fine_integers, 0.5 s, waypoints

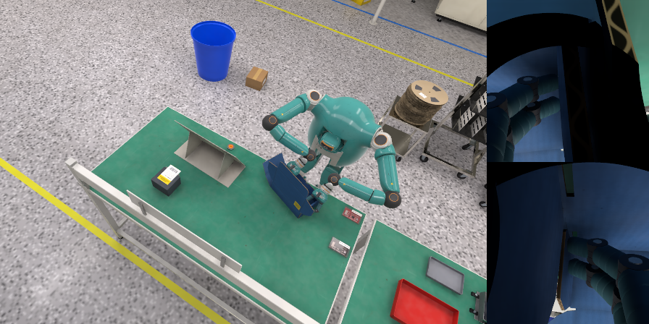R 472 -105 32, 68 -29 -67, 29 95 -12, 0, tips 0 -9 145, 12 6 146, -12 6 146. L 528 137 29, 74 -7 -67, 22 97 13, 5, tips 0 8 145, 12 -15 146, -12 -13 145. Base. Camera 1404 208 1464, -50 -31 -81, -64 76 10
47236,-10477,3224,2823,23037,-2874,0,0,-897,14520,1151,636,14551,-1152,560,14583,52758,13719,2927,3231,22839,421,532,0,825,14473,1152,-1506,14619,-1151,-1328,14525,0,0,0

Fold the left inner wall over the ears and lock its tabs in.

47260,-10375,3201,2806,23064,-2853,0,0,710,13713,1152,-423,14067,-1151,-677,14048,52660,13897,1684,3204,22240,263,0,0,-66,14110,1152,-861,14397,-1152,-834,14346,-5,1,0
